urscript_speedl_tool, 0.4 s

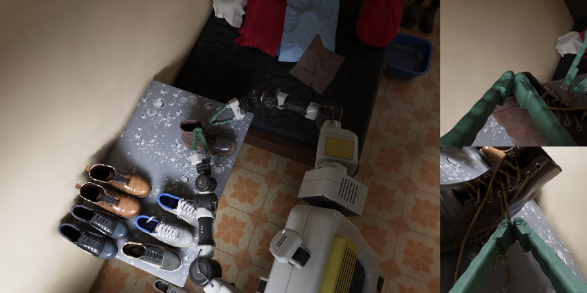R -95 1447 721, -89 19 -41, -39 -76 51, 0. L -153 1348 628, -17 -5 98, 69 70 15, 0. Camera 1540, -3 93 38, 100 4 0

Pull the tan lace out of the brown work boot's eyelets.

speedl(in_tool([-0.001, 0.000, 0.000, 0.01, 0.00, 0.01]), a=5) # right
rq_move(225) # right
speedl(in_tool([0.000, 0.000, 0.000, 0.00, 0.00, 0.00]), a=5) # left
rq_move(254) # left
